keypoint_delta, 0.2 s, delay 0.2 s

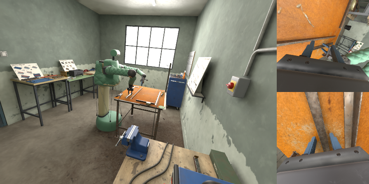R -85 717 1989, 0 100 0, 95 0 -30, 45. L 113 563 2149, -19 71 -68, -19 -71 -68, 55. Base. Camera 736, 3 32 95, 100 -9 0

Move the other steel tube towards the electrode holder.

R500506499539500488463500512 L500500500 B500500500
